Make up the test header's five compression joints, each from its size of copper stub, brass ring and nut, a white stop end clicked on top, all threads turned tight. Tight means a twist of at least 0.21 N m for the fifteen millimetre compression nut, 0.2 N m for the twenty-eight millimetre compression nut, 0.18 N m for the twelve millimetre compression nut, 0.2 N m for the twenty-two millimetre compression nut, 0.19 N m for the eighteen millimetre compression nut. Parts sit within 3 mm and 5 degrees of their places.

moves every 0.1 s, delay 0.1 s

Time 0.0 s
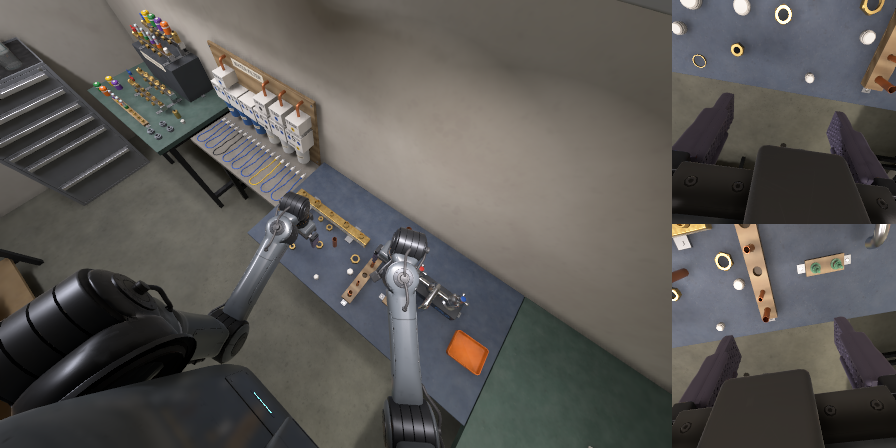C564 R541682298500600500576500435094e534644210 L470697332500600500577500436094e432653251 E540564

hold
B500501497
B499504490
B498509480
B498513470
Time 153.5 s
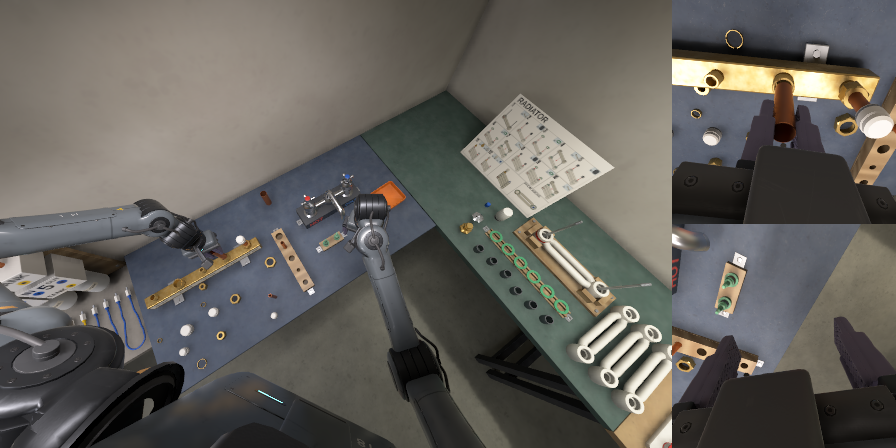C569 R522681308500600500592500462094e542642222 L395703301500600500589500546021e357576269 E522569

L500504500
L500505500
L500505500
L500505500
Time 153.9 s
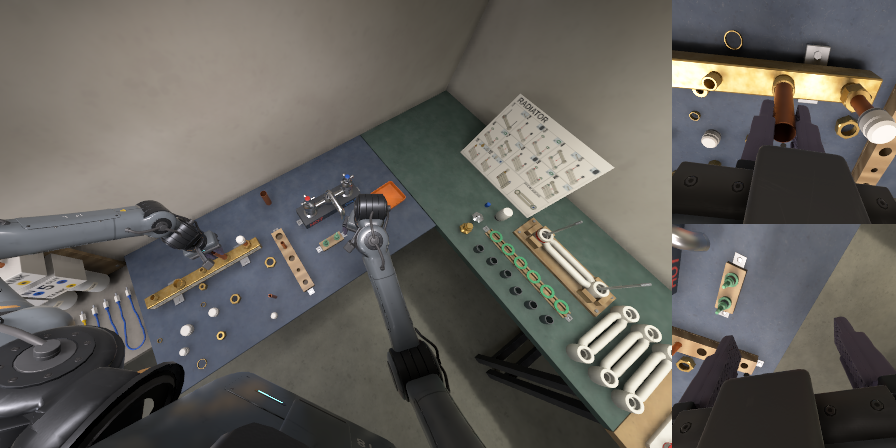C569 R522681308500600500592500462094e542642222 L394705301500600500589500546021e358577270 E522569

L500505500
L500505500
L500504500
L500504500
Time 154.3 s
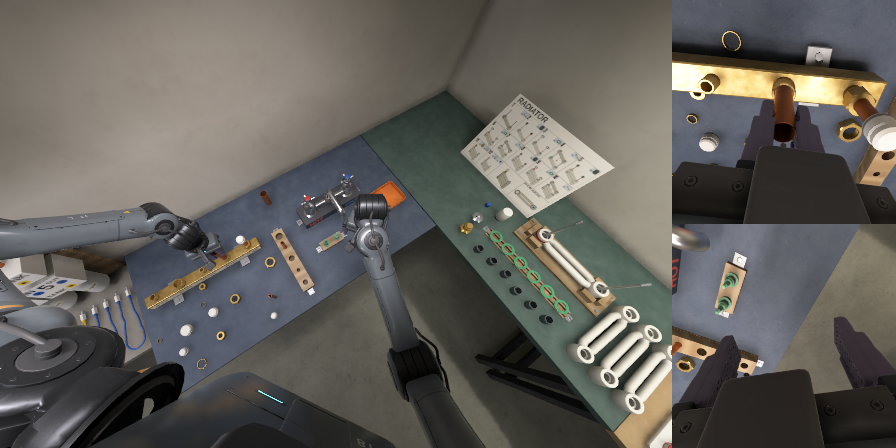C569 R522681308500600500592500462094e542642222 L394707300500600500589500546021e358579270 E522569

L500504500
L500503500
L500503500
hold
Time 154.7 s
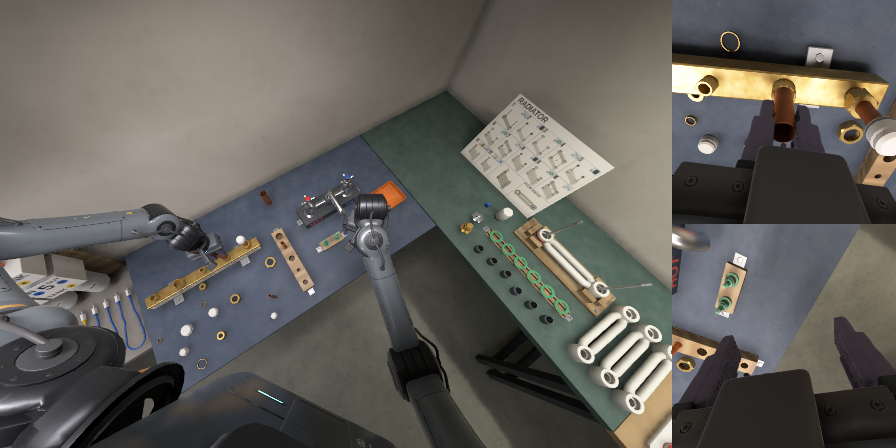C569 R522681308500600500592500462094e542642222 L394708300500600500589500546021e359580271 E522569

L500500500
hold
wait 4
L500500500500500500510
hold
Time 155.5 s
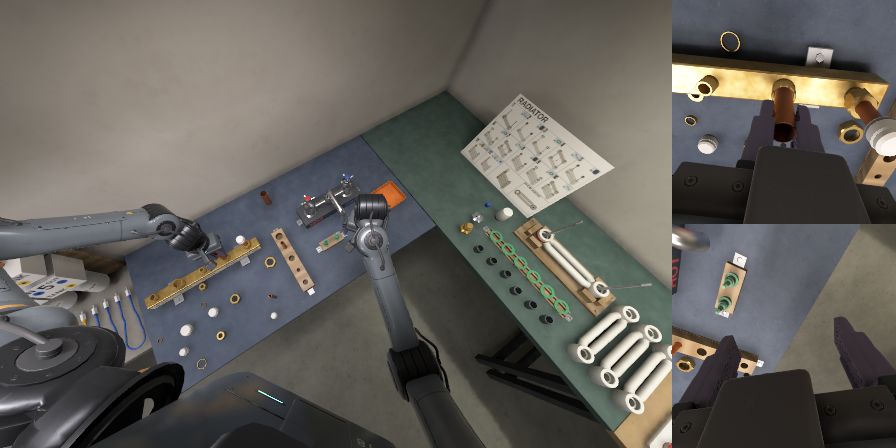C569 R522681308500600500592500462094e542642222 L394708300500600500589500546021e359580271 E522569

hold
hold
hold
hold
L500495500
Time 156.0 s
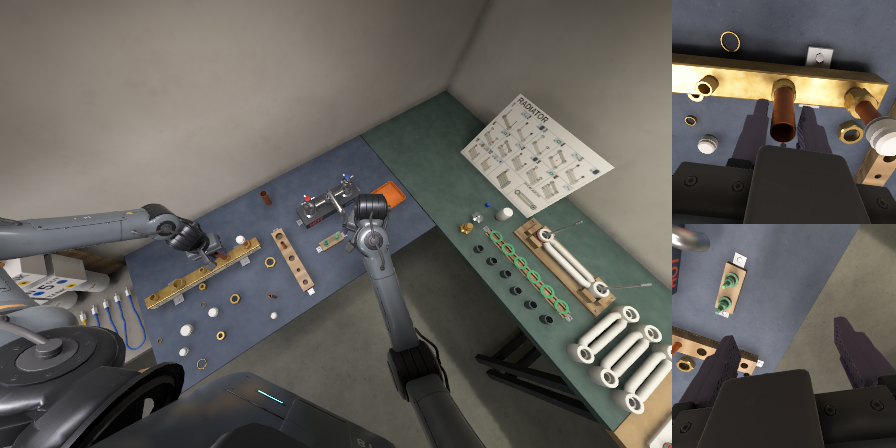C569 R522681308500600500592500462094e542642222 L394708300500600500589500546031e359580271 E522569

L500487500
L499478501500506500500
L496471500500516500500
L492475499500529500511
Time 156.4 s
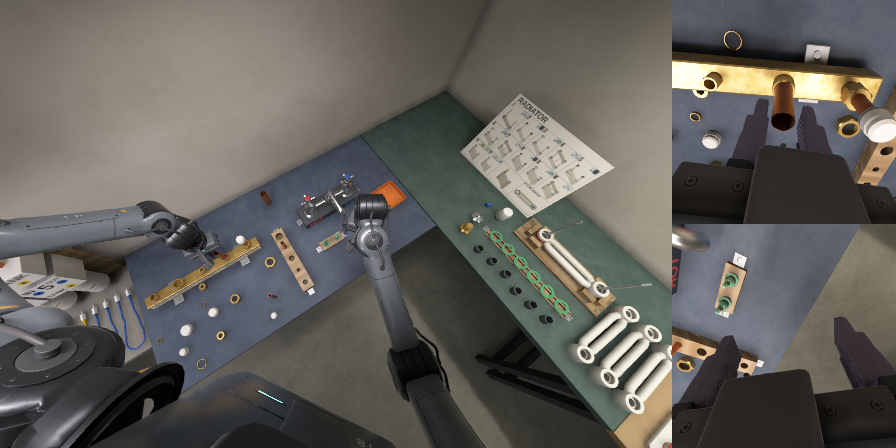C569 R522681308500600500592500462094e542642222 L394703301500600500591500542031e357576269 E522569

L489486499500542500500
L488496499500550500500
L487501499500553500500
L487503500500553500500
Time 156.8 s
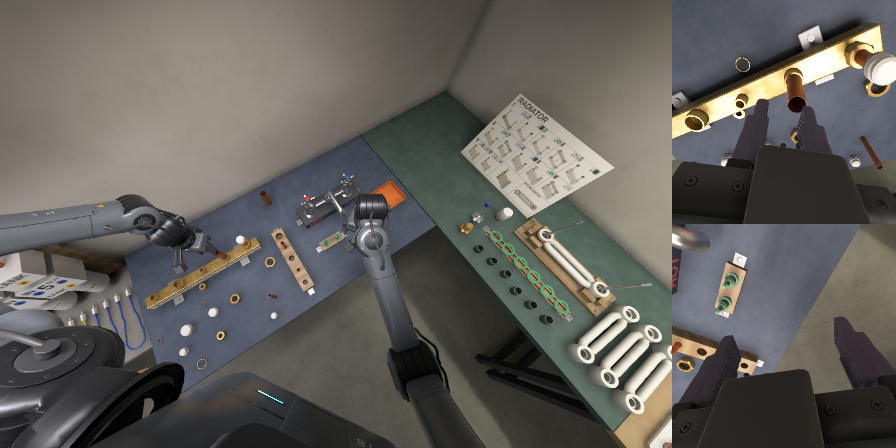C569 R522681308500600500592500462094e542642222 L390696300500600500599500485031e355570266 E522569

L486503500500553500500
L486504500500553500500
L487505499500553500500
L487506499500553501500
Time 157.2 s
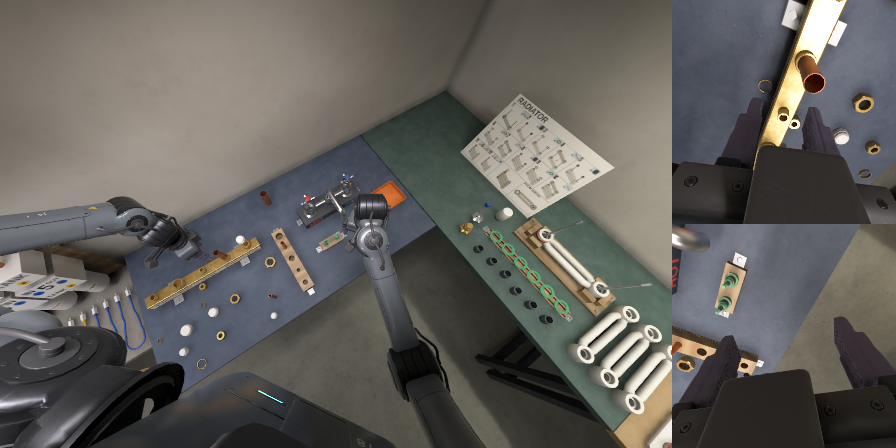C569 R522681308500600500592500462094e542642222 L384697300500600500558500418042e354568265 E522569

L486508500501553501500
L487512499500552500500
L487516499500552500500
L488526499500549500500
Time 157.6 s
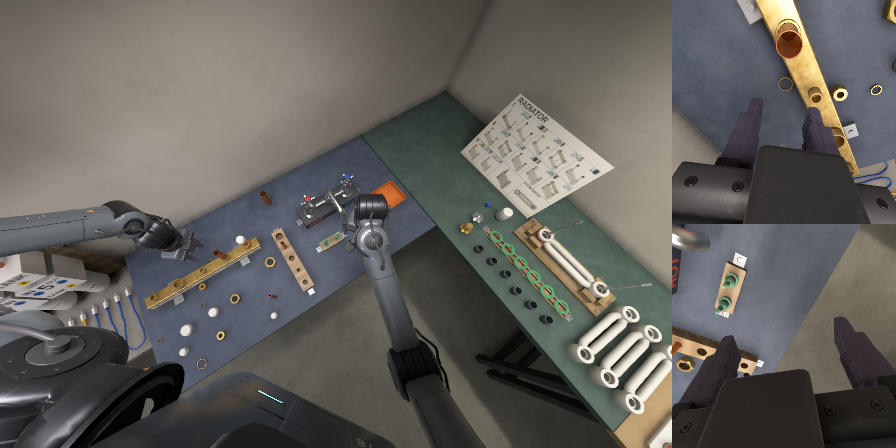C569 R522681308500600500592500462094e542642222 L378701300500600500482500402042e355569265 E522569

L490540500500541500500
L493546500500533500500
L495544499500525500500
L495534499501517500500e511526510
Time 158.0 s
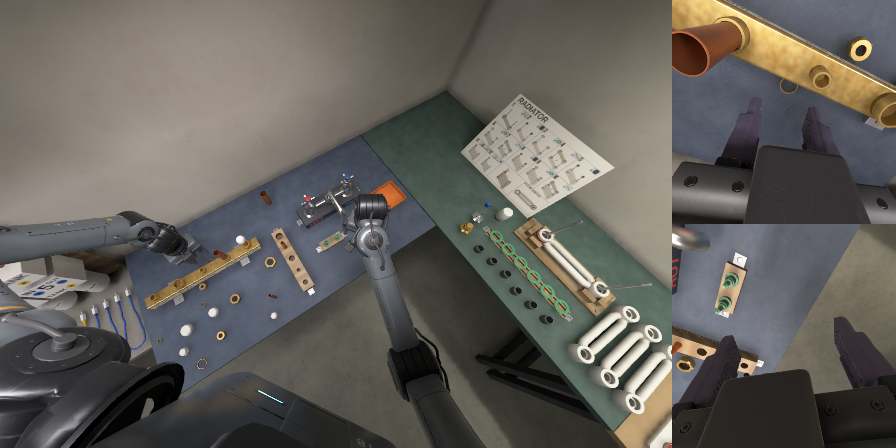C569 R522681308500600500592500462094e542642222 L374717300500600500427500432042e358581269 E522569

L497522500501511500500e508516507
L498511502501506501500
hold
L500500500500500500500
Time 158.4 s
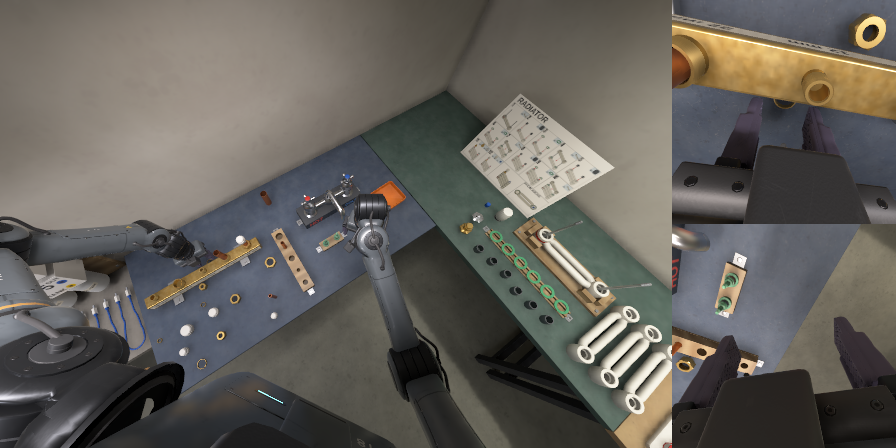C569 R522681308500600500592500462094e542642222 L372728300500600500415500447042e361589271 E522569

hold
hold
L499509501
L498517502
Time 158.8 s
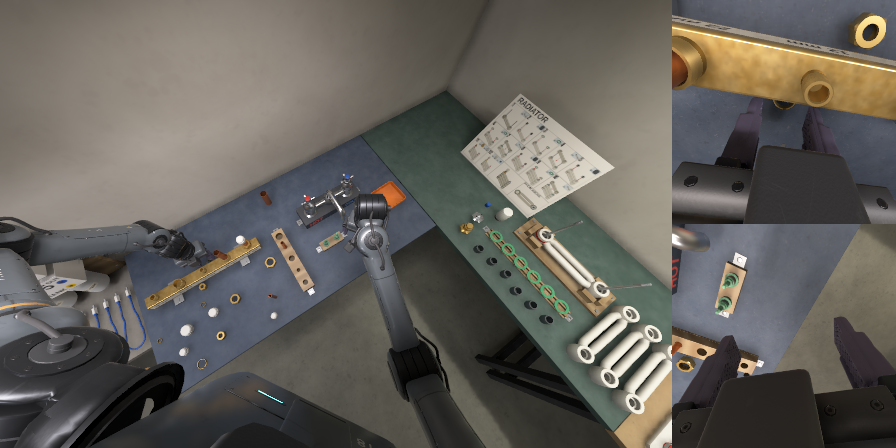C569 R522681308500600500592500462094e542642222 L372728300500600500415500447042e361589271 E522569

L500519501
L500515500
L500508500
L500503500
